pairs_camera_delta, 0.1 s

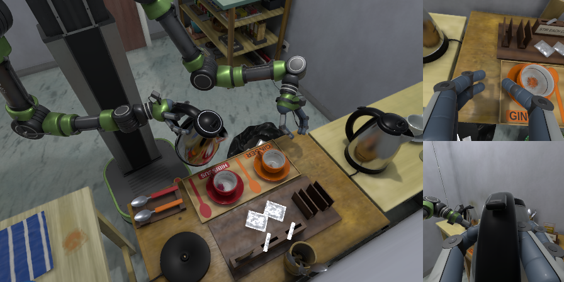R -63 -84 826, 91 20 -36, -38 75 -54, 15, tips 0 -10 145, 12 -21 108, -12 64 148. L 317 -31 943, 32 93 19, -90 36 -25, 27, tips 0 23 146, 12 -21 147, -12 -21 146. Base. Camera 865, -3 -61 -80

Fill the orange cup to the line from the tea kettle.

R: position x=+50 y=-20 z=+13 rotation rx=+3.1 ry=-4.2 rz=+3.7 grip=-15 thumb thumb_x=+0 thumb_y=+18 thumb_z=-8 index index_x=+0 index_y=-6 index_z=-6 middle middle_x=-1 middle_y=-21 middle_z=+3 | L: position x=+0 y=+0 z=+0 grip=+1 thumb thumb_x=+0 thumb_y=+1 thumb_z=+0 index index_x=+0 index_y=+1 index_z=+0 middle middle_x=+0 middle_y=+0 middle_z=+0 | base forward=+0 left=+0 turn_left=+0.0
